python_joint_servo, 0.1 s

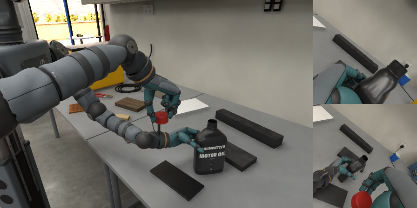R joints 97 41 -83 100 -97 65 -157, 494 -64 322, 0 0 -100, 78 63 0, 33, tips 15 23 125, 23 70 125, 6 71 125, -10 43 56, -22 42 51. L joints 29 -1 -37 60 -64 -53 170, 638 82 133, 93 -28 -26, -29 -96 0, 86, tips 15 4 125, 21 -95 127, 4 -98 125, -12 -98 122, -28 -97 106. Torso joints 733. Camera 535 -576 588, -10 91 -41, 100 9 -3
right.servo_j([1.689, 0.720, -1.452, 1.754, -1.693, 1.142, -2.738])
right.gripper.move(0.033)
right.move_thumb(0.015, 0.023, 0.125)
right.move_index(0.023, 0.070, 0.125)
right.move_middle(0.006, 0.071, 0.125)
right.move_ring(-0.010, 0.043, 0.056)
right.move_little(-0.022, 0.042, 0.051)
left.servo_j([0.503, -0.020, -0.650, 1.042, -1.114, -0.928, 2.960])
left.gripper.move(0.086)
left.move_thumb(0.015, 0.004, 0.125)
left.move_index(0.021, -0.095, 0.127)
left.move_middle(0.004, -0.098, 0.125)
left.move_ring(-0.012, -0.098, 0.122)
left.move_little(-0.028, -0.097, 0.106)
torso.move(0.733)

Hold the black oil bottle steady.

right.servo_j([1.691, 0.720, -1.451, 1.754, -1.691, 1.143, -2.738])
right.gripper.move(0.018)
right.move_thumb(0.015, 0.036, 0.122)
right.move_index(0.023, 0.065, 0.124)
right.move_middle(0.006, 0.064, 0.123)
right.move_little(-0.022, 0.042, 0.050)
left.servo_j([0.550, -0.048, -0.618, 0.938, -1.151, -0.891, 3.001])
left.gripper.move(0.075)
left.move_thumb(0.015, -0.003, 0.125)
left.move_index(0.021, -0.092, 0.125)
left.move_middle(0.004, -0.087, 0.125)
left.move_ring(-0.012, -0.087, 0.122)
left.move_little(-0.027, -0.090, 0.109)
